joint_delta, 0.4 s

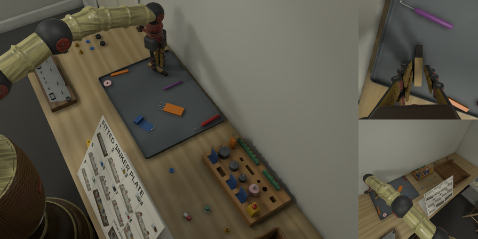R joints -31 65 6 43 1 66 78, 742 430 40, -1 1 -100, -74 -68 0, 28. Torso joints 187. Base. Camera 599 -695 1196, 12 57 -81, 98 -22 -1

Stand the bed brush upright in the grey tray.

R515508490480538534093503
